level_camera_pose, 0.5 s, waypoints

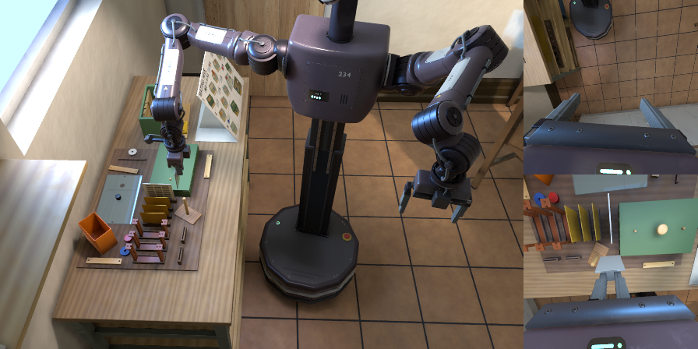R -296 1191 998, -3 100 0, 1 1 100, 13. L 389 860 587, 0 100 0, 97 0 -24, 110. Base. Camera 2266, 0 77 63, 100 1 0
R426798500497600500501501600013 L597715397500600500597500476110 B500500500

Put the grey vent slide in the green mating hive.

R420796549498600500500500600010
